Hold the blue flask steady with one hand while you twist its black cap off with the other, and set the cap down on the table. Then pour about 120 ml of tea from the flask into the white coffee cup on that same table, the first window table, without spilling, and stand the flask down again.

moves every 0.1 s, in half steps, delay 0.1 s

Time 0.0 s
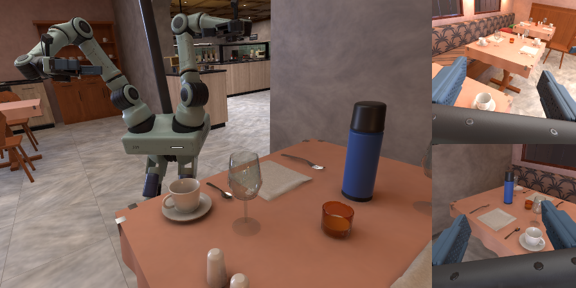C520 R399503452597507478480478404094e356467531 L500480475449507414415506552094e464467560

hold
L500500498
L503502492502500498500
L506508481503498496500
L512514468507496493500e502486467
L518522453511494493500e502480451
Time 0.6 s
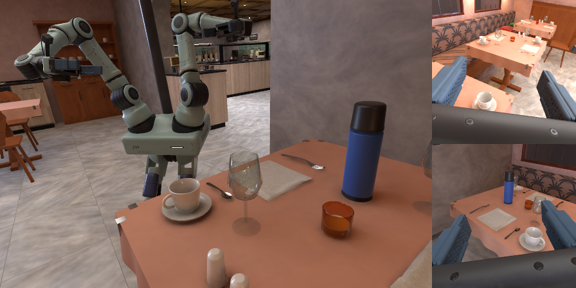C520 R399503452597507478480478404094e356467531 L501481472450509414414507551094e465466558

L524530438515492490500e506476437
L531540426517490488500e513476428
L538550417518490486500e520476417
L547562409518490486500e529478408
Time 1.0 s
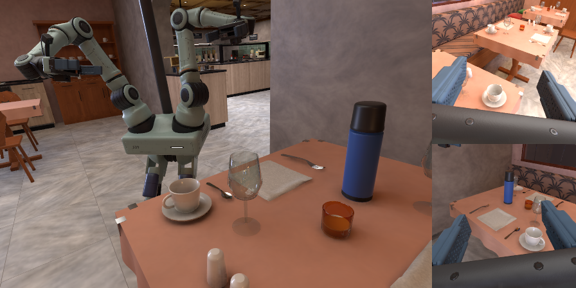C520 R399503452597507478480478404094e356467531 L507489458456523413412509547094e467462546

L554576404520490485500e539482398
L562590401521490487500e551490395
L569602405521490489500e563498391
L575614408519492492500e575506394
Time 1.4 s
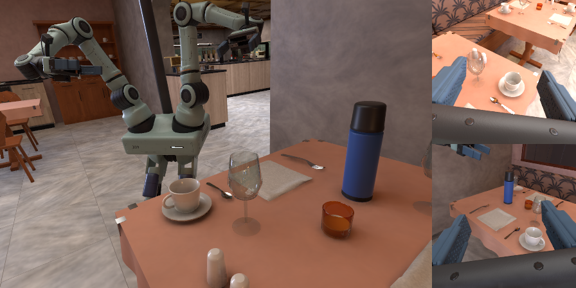C520 R398503452597507478480478404094e356467531 L516502443462535415411510544094e475459527

L582622415517490494500e586516400
L585630423514490496500e598526411
L588634432510488499500e605536424
L590634444506486501500e613546439
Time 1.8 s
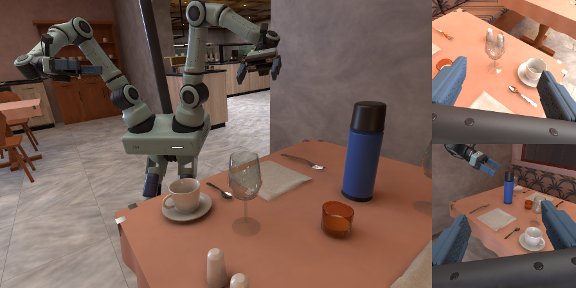C520 R398503452597507478480478404094e356467531 L530525429467544416409508540094e492463511

L591628454502484504500e617552457
L592620464499482504500e618560475
L594610476497480506500e616564493
L595598486493476507500e610568512
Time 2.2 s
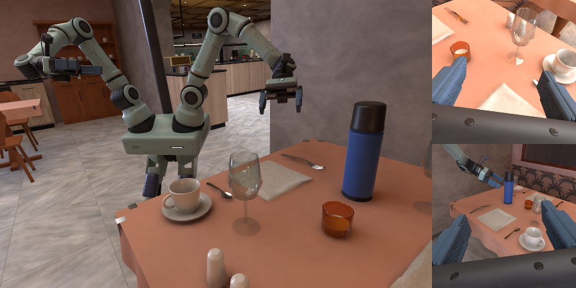C520 R399503452597507478480478404094e356467531 L546546422474544414405505531094e513473505

L596582494489474507500e602568527
L595568502487472506500e594568540
L596552510487472506500e583566550
L595540516486472504500e570562558
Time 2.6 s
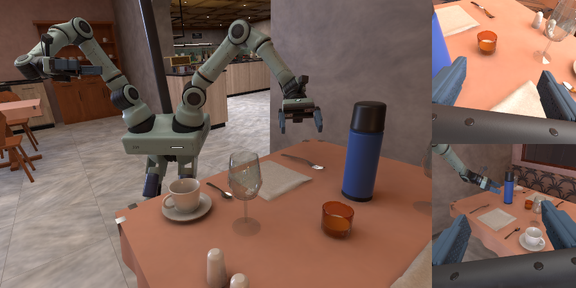C520 R399503452597507478480478404094e356467531 L563559422486536408401503516094e530485511

L592528523484472504500e560558559
L586518527484472504500e548552560
L578510528486474504500e540544557
L570506527488476502500e529538553
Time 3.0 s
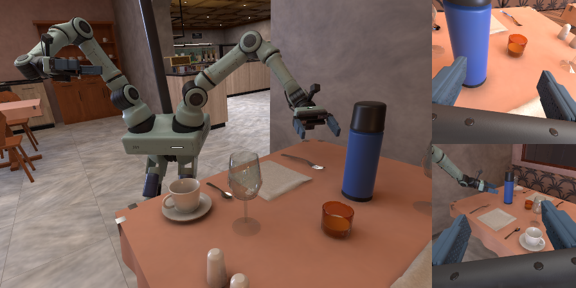C520 R399503452597507478480478404094e356467531 L578563426501528404400501499094e539495521

L560502527490480501500e522532546
L547500524492484501500e515526536
L533498518494490501500e509516527
L517498510e506510515
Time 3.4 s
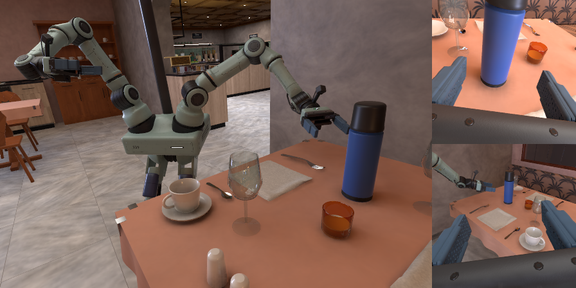C520 R399503452597507478480478404094e356467531 L587563430511523403401500489094e543500528

L508500503
hold
hold
hold
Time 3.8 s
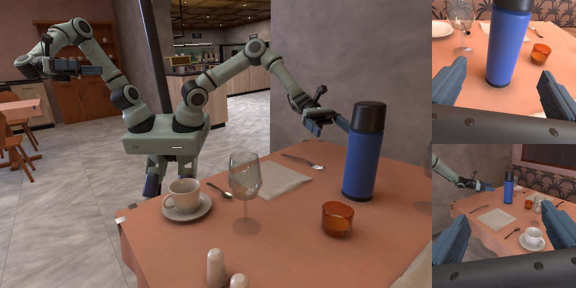C520 R399503452597507478480478404094e356467531 L588563431512522403401500488094e543501529

hold
R508502499501500504500 L500506484
R518504502503502508500 L504512465
R541506503506504517500 L506524435500498500500
R557510503507506525500 L511532410
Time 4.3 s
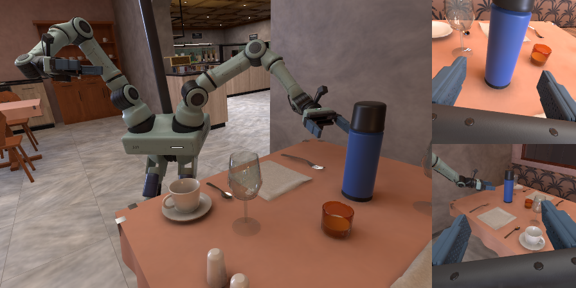C520 R400503452597510478480479404094e356466533 L588565427511522403401500488094e545504526

R573512503508508531500 L510538392
R579516504510508535500 L514538385
R581516504511510537500 L512532388
R581514504511510537500 L513524394
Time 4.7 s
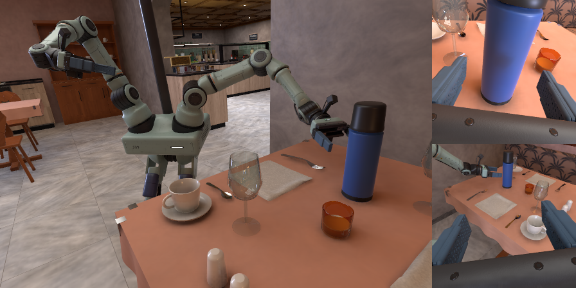C520 R413506453592529475480481404094e359464539 L590571409512522403401500488094e548516514

R581514504511510537500 L511514410
R581514506513510537500 L509508428
R581514506511510537500 L508502451
R581514506511510537500 L506500467
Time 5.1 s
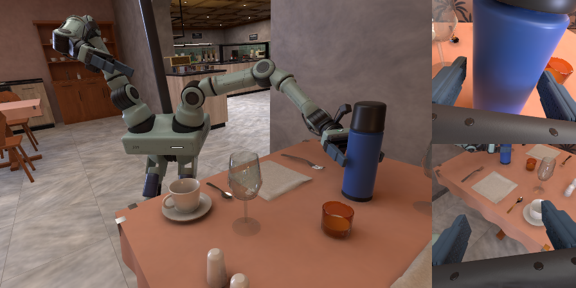C520 R429509454580553473479483404094e361464540 L592574392512522403401500488094e548523502

R581514506511510537500 L504500483
R579512506511512537500 L501500492500500500460
R573510505510512535500 L502500498500500500460
R565508504508510531500 L500500500500500500460
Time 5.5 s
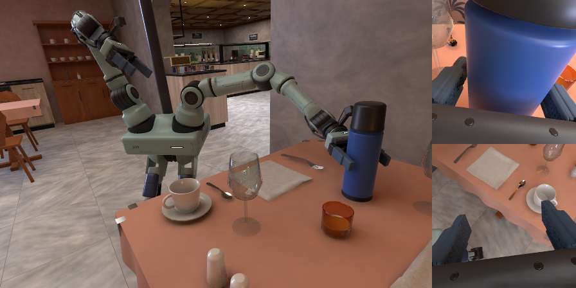C520 R442511455566570473477484404094e363464532 L593574390512523403401500488076e547524500

R551506502505508524500 L500500500500500500490
R534506500504506518500 L500500500500500500490
R518502500 L500500500500500500490
R506502499501502504500
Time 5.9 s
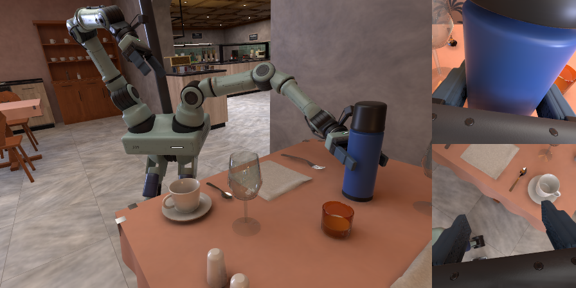C520 R450512455555579473475484404094e364465523 L593574390512523403401500488076e547524500

hold
hold
hold
R500500500
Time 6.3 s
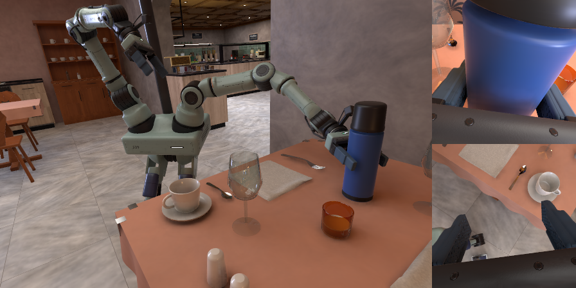C520 R451512455554580472475484405094e365465523 L593574390512523403401500488076e547524500

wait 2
R502500500 L500488500
R506500499500502502500 L498476500
R510502497 L488458503500504500500
R514502496502502504500 L473446509500510498500
R518506496502502504500 L446450521499520494500
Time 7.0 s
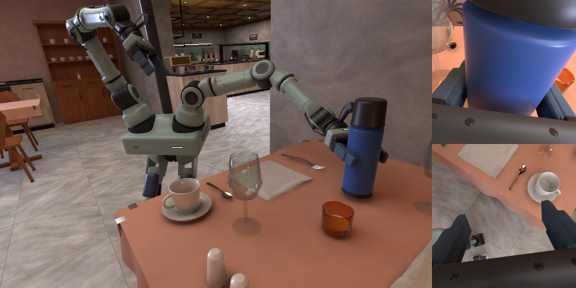C520 R452512454553580472474484405094e365466521 L591569391510523403401500490076e547520501

R524506495503502506500 L423464530499530492500
R529508492503504508500 L402480535499538490500
R535508491505504507500 L392490540499542490500
R539510491505504509500 L386494543499544490500
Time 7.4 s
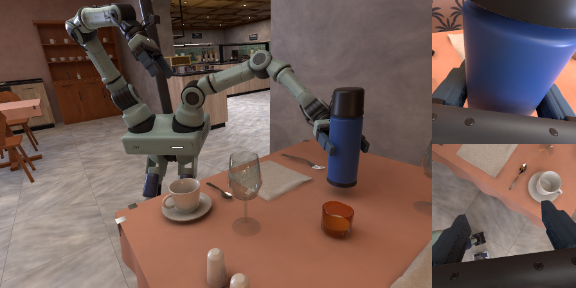C520 R457513453549583473473485405094e369467514 L576564396492522403401506509076e545511506

R543510490505506509500 L387496545499544490500e493470523
R545510488505506511500 L387496545499544490500
R545510488505506509500 L387498547499544490500
R545508488505504509500 L385494547499546490500
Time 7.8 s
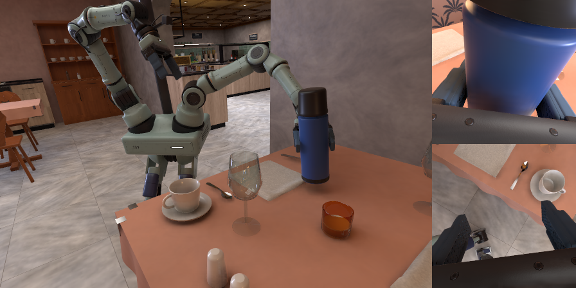C520 R465515451543587475471487405094e377470506 L557564404469523408407512534076e543505510

R543510489503506510500 L385496547499546490500
R545510490503506512500 L387496549499546490500
R545510490503506512500 L389498548499544490500
R545508488505504511500e568514477 L389498548499544490500
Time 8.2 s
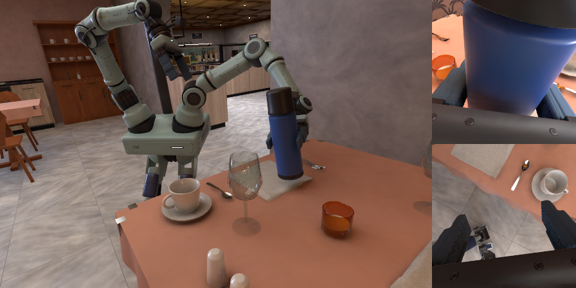C520 R473517449536590476468487406094e387473500 L537564413447525419420517558076e540500510

R545510488505504509500e571512485 L387496549499544490500
R545510488505506509500e573514491 L387496551499544490500
R545510490503506510500e573518491 L390496552501544490500
R543508490503506510500e571522491 L390498552501544490500
